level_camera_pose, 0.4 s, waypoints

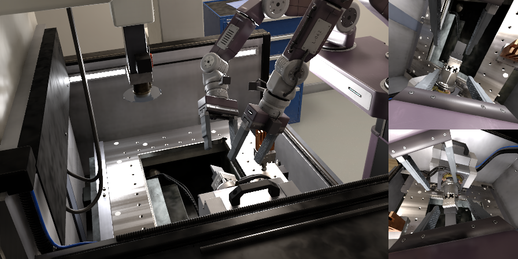R 42 632 935, 3 62 -78, -85 -40 -35, 80. L 102 622 867, -42 90 -10, 82 43 38, 80. Camera 1728, -3 52 85, 100 6 0
R510658484503562422415460465080 L526656467458590490582543538080

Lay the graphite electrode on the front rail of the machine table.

R509678476491554416416451478080 L515673468452587491584549522080
